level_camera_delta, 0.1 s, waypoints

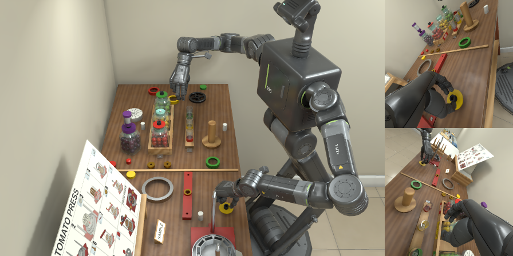R -38 998 1464, 0 100 0, -31 0 -95, 26, tips 15 26 124, 23 67 126, 6 67 125, -10 40 66, -21 39 60. L 134 1153 977, 0 100 0, 73 0 -68, 24, tips 15 -27 125, 24 -66 126, 6 -67 125, -10 -40 66, -21 -39 60. Base. Camera 1191, 0 63 78, 100 0 0

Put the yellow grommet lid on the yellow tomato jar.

R500500500500500500501t500500500i501501500m500500500r500500500l500500500 L500514499500498500483t500492500i500510500m500508500r500500499l500500499 B500501500
